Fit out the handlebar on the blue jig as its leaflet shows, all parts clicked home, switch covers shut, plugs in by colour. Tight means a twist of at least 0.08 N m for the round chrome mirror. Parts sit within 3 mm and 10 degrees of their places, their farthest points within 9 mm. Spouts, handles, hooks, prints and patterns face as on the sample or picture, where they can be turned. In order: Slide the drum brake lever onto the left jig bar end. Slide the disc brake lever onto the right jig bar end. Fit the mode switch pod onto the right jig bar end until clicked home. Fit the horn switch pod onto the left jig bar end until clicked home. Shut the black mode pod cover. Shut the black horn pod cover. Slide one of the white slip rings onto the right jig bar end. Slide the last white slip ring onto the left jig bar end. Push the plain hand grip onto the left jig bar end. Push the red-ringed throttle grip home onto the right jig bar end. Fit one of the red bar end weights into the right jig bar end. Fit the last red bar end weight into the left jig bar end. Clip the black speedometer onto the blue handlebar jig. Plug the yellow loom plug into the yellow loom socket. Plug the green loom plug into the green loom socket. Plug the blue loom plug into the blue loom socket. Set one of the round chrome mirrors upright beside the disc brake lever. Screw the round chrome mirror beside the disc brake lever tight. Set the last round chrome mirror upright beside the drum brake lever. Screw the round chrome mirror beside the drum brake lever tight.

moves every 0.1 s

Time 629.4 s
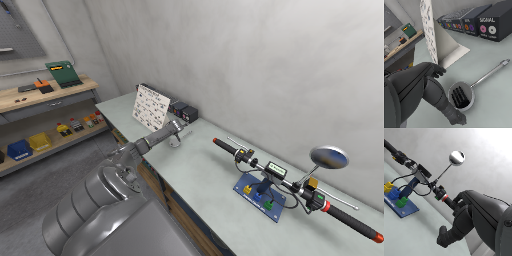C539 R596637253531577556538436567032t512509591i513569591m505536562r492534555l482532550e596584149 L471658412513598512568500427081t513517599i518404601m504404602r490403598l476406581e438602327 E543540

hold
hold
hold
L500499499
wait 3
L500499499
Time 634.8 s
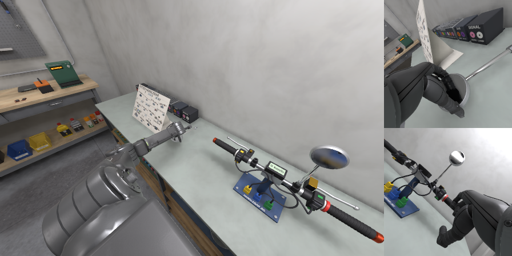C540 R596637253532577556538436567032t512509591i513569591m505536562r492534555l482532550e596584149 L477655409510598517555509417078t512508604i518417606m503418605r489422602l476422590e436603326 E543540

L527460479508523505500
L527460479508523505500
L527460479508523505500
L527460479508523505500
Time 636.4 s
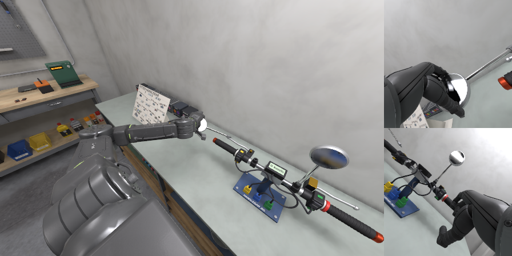C539 R596637253531577556538436567032t512509591i513569591m505536562r492534555l482532550e596584149 L513607383513585551456551426078t513508604i518417606m503418605r490422602l476422590e422582329 E543540

L526473479513519508500
L527474478514519509500
L526476478514519509500
L527477478514518509500
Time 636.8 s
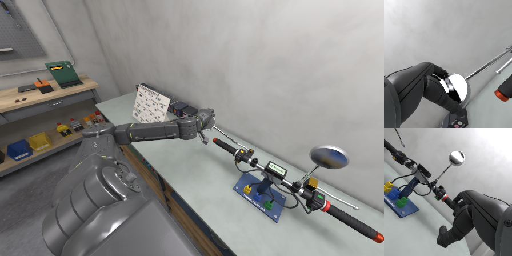C539 R596637253532577556538436567032t512509591i513569591m505536562r492534555l482532550e596584149 L522599376517577561436556447078t513508604i518417606m503418605r490422602l476422590e424581331 E543540

L527478478514518508500
L527480478515517508500
L526481478515517508500
L526483478516517509500
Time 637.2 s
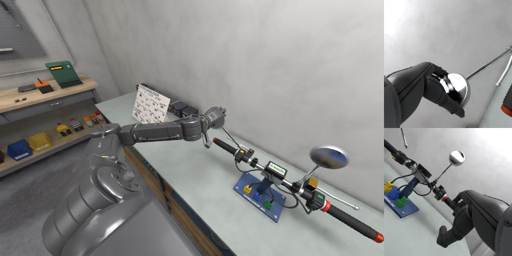C539 R596637253531577556538436567032t512509591i513569591m505536562r492534555l482532550e596584149 L532592370523568570422556471078t513508604i518417606m503418605r490422602l476422590e428583332 E543540

L526484478516517509500
L527485478516517509500
L527486478516517508500
L527487478516517508500
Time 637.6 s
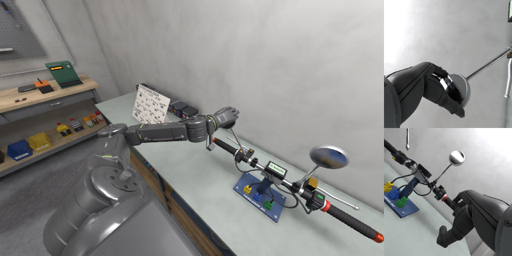C539 R596637253531577556538436567032t512509591i513569591m505536562r492534555l482532550e596584149 L541587363531557577414550497078t513508604i518417606m503418605r490422602l476422590e433585334 E543540

L527488478516516508500t499466502
L527489478516516508500
L527490478517516508500
L527491478517516508500
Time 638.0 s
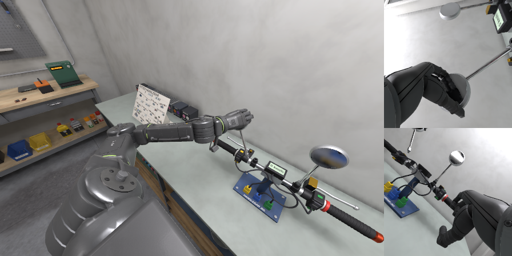C539 R596637253531577556538436567032t512509591i513569591m505536562r492534555l482532550e596584149 L551583356540545580411540523078t513508604i518417606m503418605r490422602l476422590e439586337 E543540

L527492478517516508500
L527493478517516508500
L528494478517516508500
L528494478518516508500
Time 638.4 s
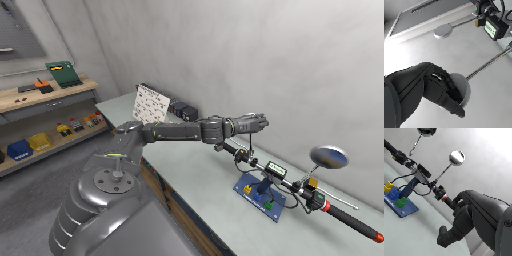C539 R596637253532577556538436567032t512509591i513569591m505536562r492534555l482532550e596584149 L561581348551533579414525545078t513508604i518417606m503418605r490422602l476422590e446586339 E543540

L528495478518516507500
L528495478518515507500
L527496479517515507500
L523496482515513506500
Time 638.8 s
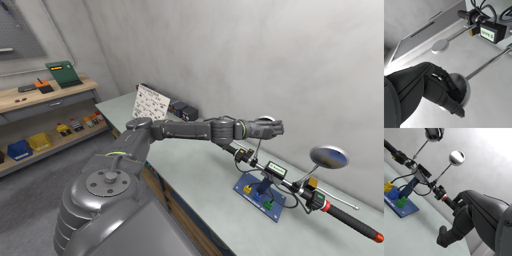C539 R596637253531577556538436567032t512509591i513569591m505536562r492534555l482532550e596584149 L570579341563521575422506563078t513508604i518417606m503418605r490422602l476422590e454583342 E543540

L518497485511511505500
L510498491507507503500
L504498495
hold
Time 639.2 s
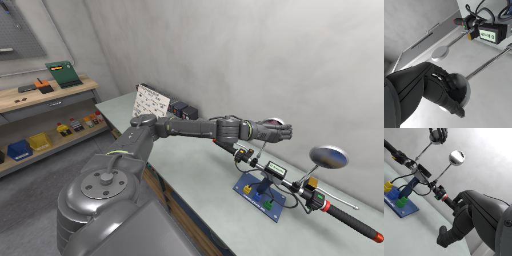C539 R596637253531577556538436567032t512509591i513569591m505536562r492534555l482532550e596584149 L574579338568517572428498569078t513508604i518417606m503418605r490422602l476422590e458581343 E543540

L499499499500500500500
hold
L499499499
hold
L498500499500501500500
L496502499501502500500
L495504499502503500500
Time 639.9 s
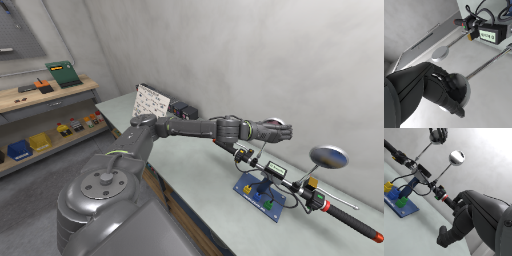C539 R596637253531577556538436567032t512509591i513569591m505536562r492534555l482532550e596584149 L574579338568517571428498569078t513508604i518417606m503418605r490422602l476422590e457581343 E543540

L496506499
L497507499
L499507499500501500500t498467502m501513500r500504500
L499506499
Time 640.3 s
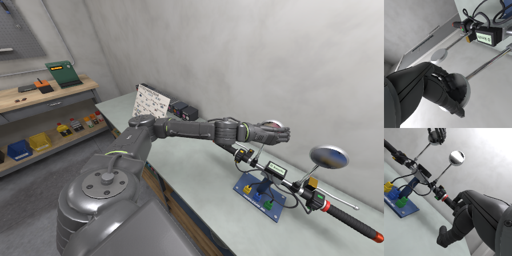C539 R596637253531577556538436567032t512509591i513569591m505536562r492534555l482532550e596584149 L574581338570516570430497571078t513508604i518417606m503418605r490422602l476422590e456581343 E543540

hold
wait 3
L499500499
L499501499
L498501499500505501500
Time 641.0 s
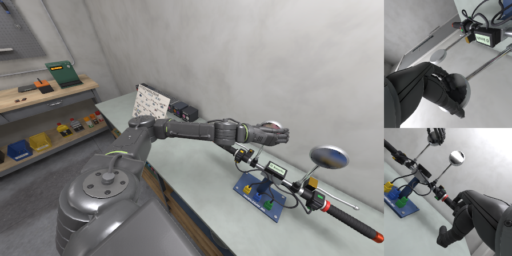C539 R596637253531577556538436567032t512509591i513569591m505536562r492534555l482532550e596584149 L574582338570516569430497571078t513508604i517418606m503418605r489423602l476422590e456582342 E543540

L498501500500511501500
L497501500500516501500
L497501500500519500500
L497501500500521500500i499516501m501511500r501502500
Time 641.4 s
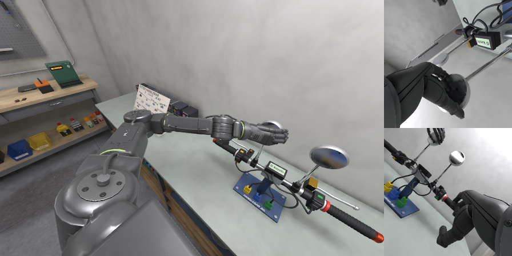C539 R596637253531577556538436567032t512509591i513569591m505536562r492534555l482532550e596584149 L574583338580517558442497581078t512509604i517418606m503419605r489423602l476422590e453575344 E543540

L498500501500521500500
L497499503500520500500e510419503
L497498504501519500500t502464503i501513501m502509500r501500500
L497498504501517501500
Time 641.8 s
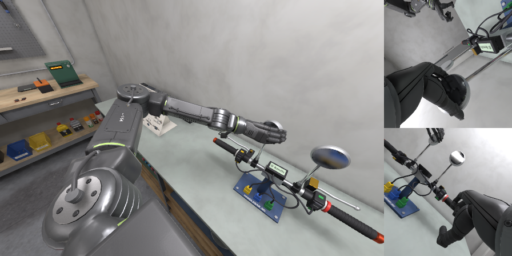C540 R596636253532577555538436567032t512509591i513569591m505536562r492534555l482532550e596584149 L574582338592516537463498593078t511510603i516419606m503419606r490423602l476422590e454552345 E543540

L497499503501514501500r500502500
Lr500504500
L498500501500504501500
hold
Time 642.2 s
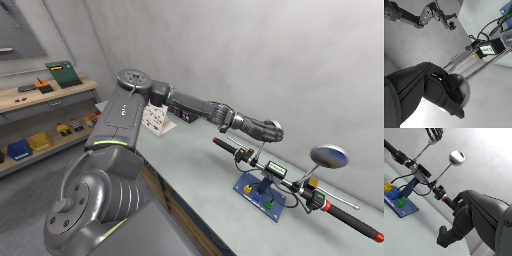C539 R596636253531577556538436567032t512509591i513569591m505536562r492534555l482532550e596584149 L573582339595516526474498597078t512509604i517418606m503418606r490423602l476422590e457544345 E543540

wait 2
Lt500475503i500512501m501509500r500502500
Lt500492502i500504501m500503500r500501500
Lt500501500i500499500m500499500r500499500
Lt500501499i500499500m500499500r500499500l500498500
Lt500502499i500499500m500498500r500498500
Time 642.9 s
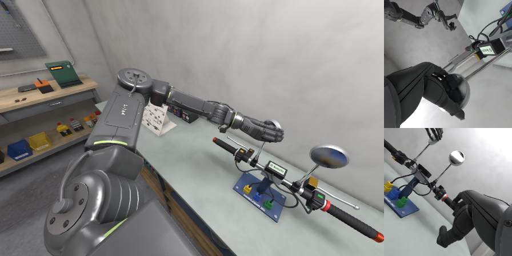C539 R596636253531577556538436567032t512509591i513569591m505536562r492534555l482532550e596584149 L573582339595517525475498597081t512510603i517416605m503416605r489421602l476421590e457543345 E543540

Lt500502498i500498500m500498500r500498500l500497499
Lt500506497i500494498m501493499r500493500l500495498
Lt500511494i500487493m501485494r500484496l500489494
Lt499515491i500483489m500483491r500476490l500482487
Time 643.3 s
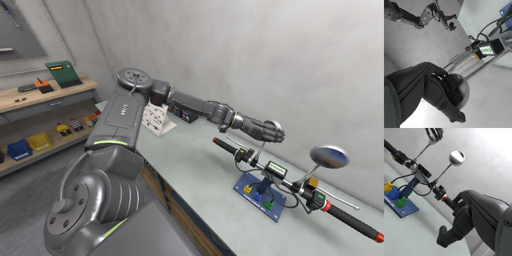C539 R596636253531577556538436567032t512509591i513569591m505536562r492534555l482532550e596584149 L573582339595517526475498597081t512516600i517411604m503408604r489413601l476415587e457543344 E543540

Lt499514490i501479486m500481487r500479489l499482485
Lt501509493m500488491
Lt502504496m500493494r500492494
Lt501502498l499496496
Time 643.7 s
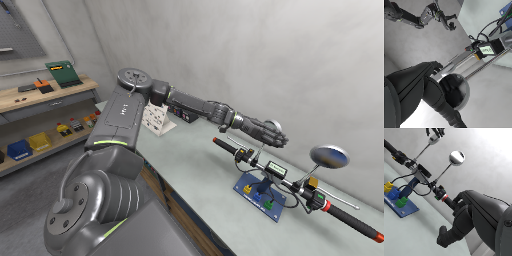C539 R596636253531577556538436567032t512509591i513569591m505536562r492534555l482532550e596584149 L573582339595517526475497597081t512530591i518390591m503391592r489392590l475398574e457543345 E543540

Lt500501498m500499499l499496496
hold
hold
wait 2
L497499498
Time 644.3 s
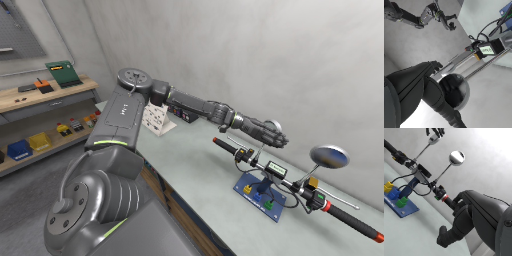C539 R596636253531577556538436567032t512509591i513569591m505536562r492534555l482532550e596584149 L573582339595517526475497597081t512531589i518390590m503390591r489389588l474396571e457543345 E543540

L491497497499500500500e489504500
L484496495496498500500
L485494496491495500500
L491494498486492501500
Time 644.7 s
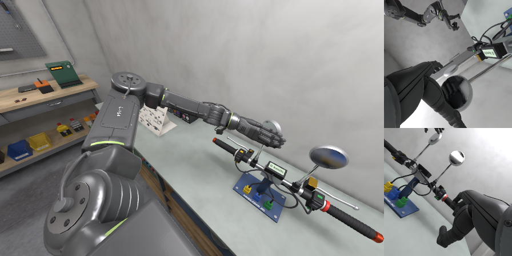C539 R596637253531577556538436567032t512509591i513569591m505536562r492534555l482532550e596584149 L569582338594518528471503596081t512531589i518390590m503390591r489389588l474396571e453546344 E543540

L499494499482490502500
L503495499480489502500
L505495500480489502500
L505494500480489502500
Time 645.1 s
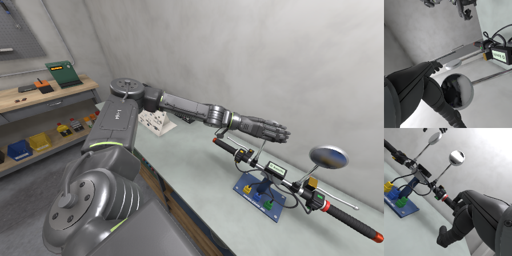C539 R596637253531577556538436567032t512509591i513569591m505536562r492534555l482532550e596584149 L570580338590528534459523588081t512531589i518390590m503390591r489389588l474396571e450550345 E543540

L505494500480489502500
L505494499480489502500
L505494499480489502500
L505494499480490502500
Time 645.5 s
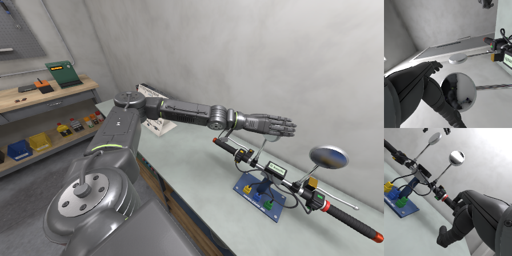C539 R596637253531577556538436567032t512509591i513569591m505536562r492534555l482532550e596584149 L572579338584540537447541575081t512531589i518390590m503390591r489389588l474396571e450560345 E543540

L503495501480489502500
L503494503480488501500
L503493503480488501500
L504493503480488501500
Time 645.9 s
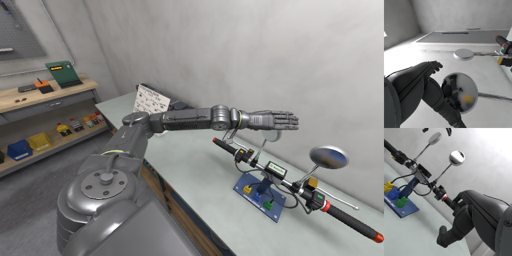C539 R596637253531577556538436567032t512509591i513569591m505536562r492534555l482532550e596584149 L574578339578551537438554556081t512531589i518390590m503390591r489389588l474396571e452578343 E543540

L505493503480488501500
L505493502480488502500
L505493502480488502500
L505494501480488502500
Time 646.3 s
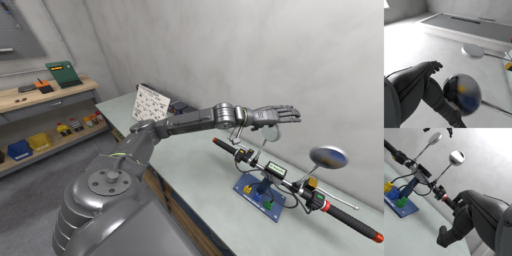C539 R596637253531577556538436567032t512509591i513569591m505536562r492534555l482532550e596584149 L576576340571562533430563533081t512531589i518390590m503390591r489389588l474396571e457586341 E543540

L505494501480488501500
L504494501480488501500
L504494502480488502500
L504494502480489502500
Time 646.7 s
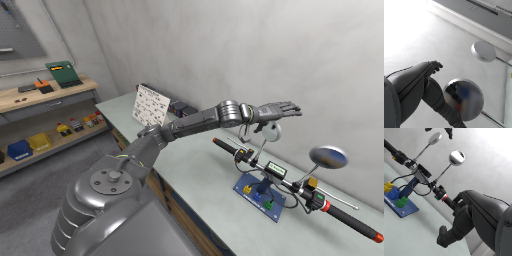C539 R596637253531577556538436567032t512509591i513569591m505536562r492534555l482532550e596584149 L577575340565571527425566507081t512531589i518390590m503390591r489389588l474396571e463591340 E543540

L505494502480489502500
L505494501481489502500
L504495501484491502500
L503496501487492502500
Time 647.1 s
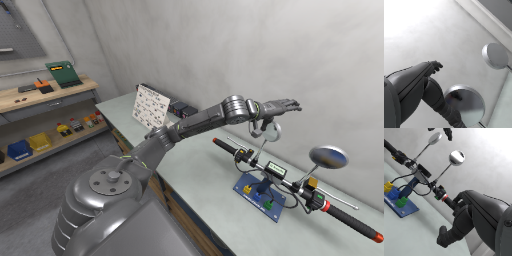C539 R596637253531577556538436567032t512509591i513569591m505536562r492534555l482532550e596584149 L579573340560578518424563485081t512531589i518390590m503390591r489389588l474396571e470592339 E543540

hold
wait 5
L498499500
hold
hold
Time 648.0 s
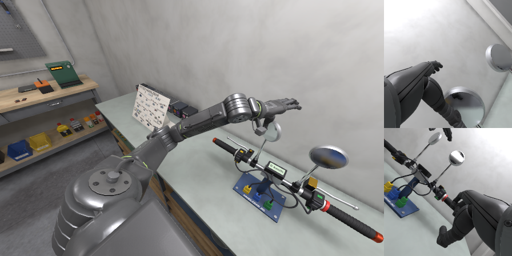C539 R596637253531577556538436567032t512509591i513569591m505536562r492534555l482532550e596584149 L579573341559579517424561479081t512531589i518390590m503390591r489389588l474396571e472592339 E543540

hold
L504501506
L510502513
L512502520
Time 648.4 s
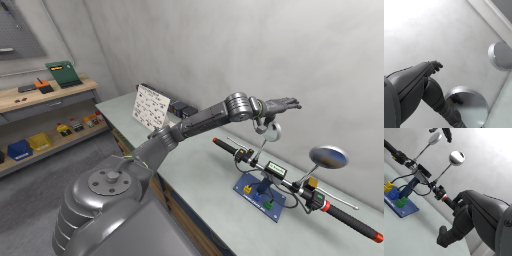C539 R596637253531577556538436567032t512509591i513569591m505536562r492534555l482532550e596584149 L581573343559579516424561479081t512531589i518390590m503390591r489389588l474396571e473592339 E543540

L511501523
L514500524
L521499522
L529499512
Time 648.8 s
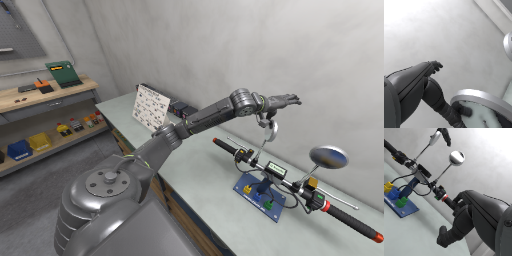C539 R596637253532577556538436567032t512509591i513569591m505536562r492534555l482532550e596584149 L587574351559579516424561479081t513531589i518390590m503390591r489389588l474396571e477590339 E543540

L534500499
L530500483
L522499471t501500500
L508499464
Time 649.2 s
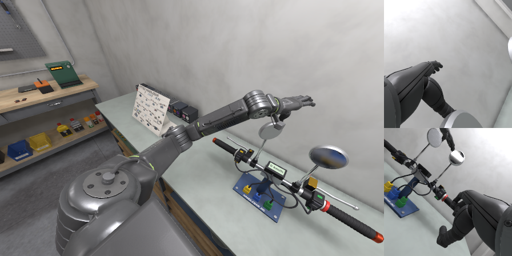C539 R596637253531577556538436567032t512509591i513569591m505536562r492534555l482532550e595584149 L597574346559579516424561479081t512531589i518390590m503390591r489389588l474396571e486590337 E543540

L494499463
L479500470
L468499480
L463500495t501501500
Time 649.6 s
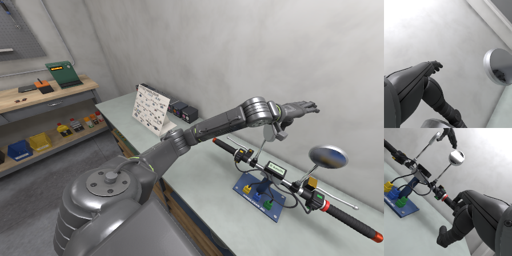C539 R596637253531577556538436567032t512509591i513569591m505536562r492534555l482532550e595584149 L590574337559579517424562479081t513530589i518390590m503390591r489389588l474396571e485593336 E543540

L463500508
L471500521
L481500531
L496500535t498501499
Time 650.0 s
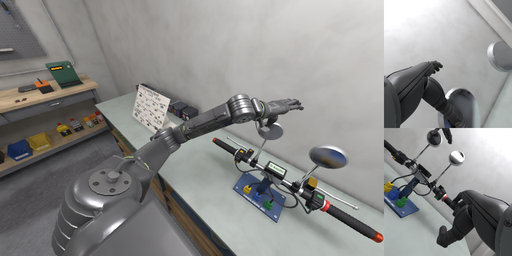C539 R596637253531577556538436567032t512509591i513569591m505536562r492534555l482532550e596584149 L582574344559579517424561479081t514531589i518390590m503390591r489389588l474396571e475593338 E543540

L510499535
L523499526t497500500
L532499514
L534500497t498500500
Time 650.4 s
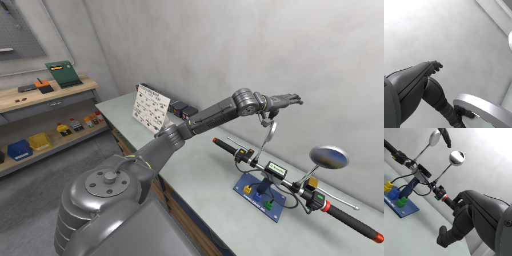C540 R596637253532577556538436567032t512509591i513569591m505536562r492534555l482532550e596584149 L590574351559579516424561479081t511532589i518390590m503390591r489389588l474395571e479590338 E543540

L532499483
L522499471t499500499
L510499465500500499500t501500499
L493500464t502500499
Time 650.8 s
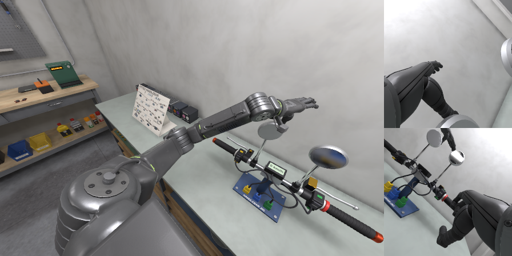C539 R596637253531577556538436567032t512509591i513569591m505536562r492534555l482532550e595584149 L597574343559579516424561479081t510531589i518390590m503390591r489389588l474395571e488591336 E543540

L480499469t504500500
L469499479
L463499492t503501500
L464500508t501501499
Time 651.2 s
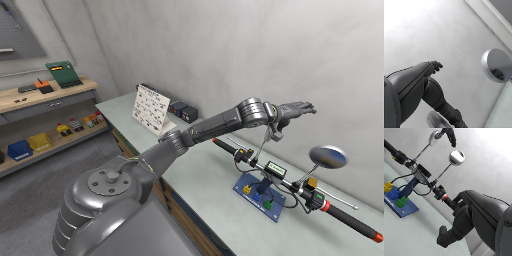C539 R596637253531577556538436567032t512509591i513569591m505536562r492534555l482532550e595584149 L588574337560579517424562479081t514531589i518390590m503390591r489389588l474395571e483595336 E543540

L469500521
L481500531t499501499
L494500536
L510500534
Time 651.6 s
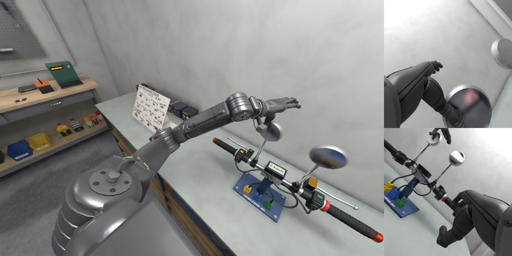C539 R596637253531577556538436567032t512509591i513569591m505536562r492534555l482532550e596584149 L583574347559579516424562479081t514531588i518390590m503390591r489389588l474395571e475593338 E543540

L523500527t498500500e518488503
L532499513
L535499499
L531499484
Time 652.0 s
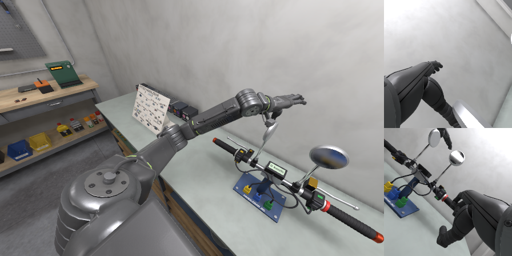C539 R596637253531577556538436567032t512509591i513569591m505536562r492534555l482532550e596584149 L593575351559579516424561479081t512531589i518390590m503390591r489389588l474395571e482590338 E543540

L523499472
L509499465
L495499463t501500500
L480499469
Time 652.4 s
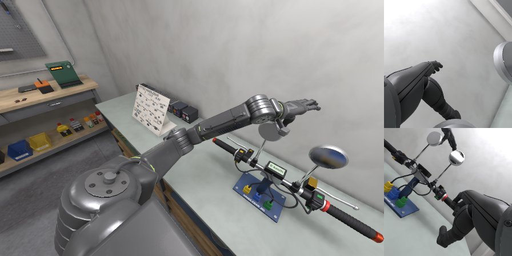C539 R596637253531577556538436567032t512509591i513569591m505536562r492534555l482532550e595584149 L596574340559579516424562479081t511531589i518390590m503390591r489389588l474395571e488592335 E543540

L469500478
L463500493t502501500
L463500507
L470499521
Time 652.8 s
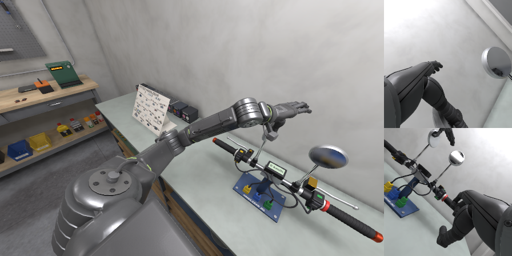C539 R596637253531577556538436567032t512509591i513569591m505536562r492534555l482532550e596584149 L585575338560579516424562479081t514531590i518390590m503390591r489389588l474395571e480595336 E543540

L480499530t499501499
L495500535t497501499
L508500535
L522500527t497500499
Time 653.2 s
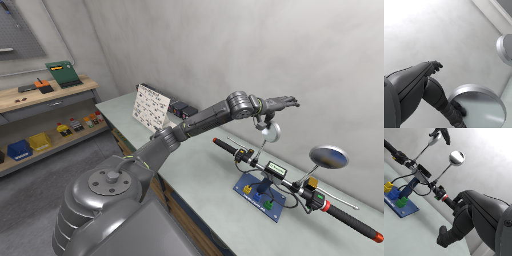C539 R596637253531577556538436567032t512509591i513569591m505536562r492534555l482532550e596584149 L584575349559579516424561479081t512532589i518390590m503390591r489389588l474395571e475592338 E543540

L531500515
L535499499t498500499
L532499485t500500499
L523499472t502500500
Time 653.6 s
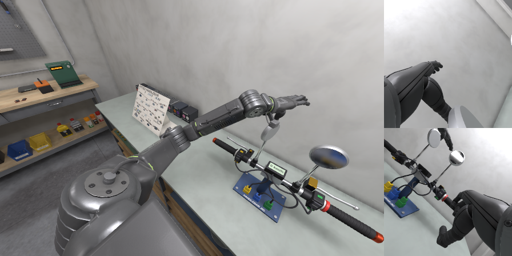C539 R596637253531577556538436567032t512509591i513569591m505536562r492534555l482532550e595584149 L595575349559579516424561479081t510531588i518390590m503390591r489389588l474395571e484591337 E543540

L511499465
L495499464t503500500
L481499467
L470500478
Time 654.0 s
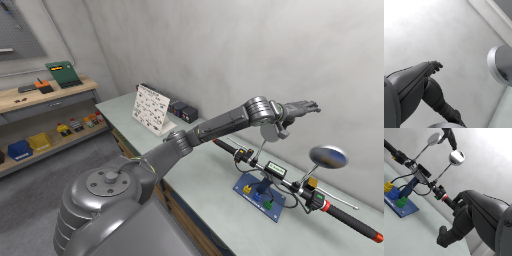C539 R596637253531577556538436567032t512509591i513569591m505536562r492534555l482532550e595584149 L594575338560579516424562479081t513531589i518390590m503390591r489389588l474395571e487594335 E543540

L463500491t502501500
L463500507e465498509
L468500520e467495509
L480499530t499501499e476491509
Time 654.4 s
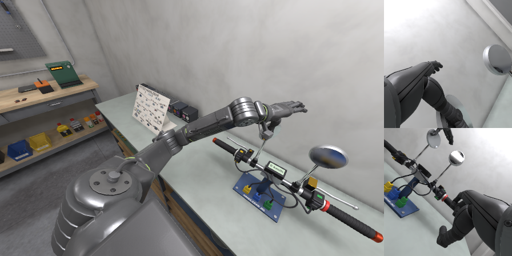C539 R596637253531577556538436567032t512509591i513569591m505536562r492534555l482532550e596584149 L583575340560579516424562479081t515531589i518390590m503390591r489389588l474395571e477595337 E543540

L493500536t498501499
L509499534
L522500528t498501500
L531499514t498500500
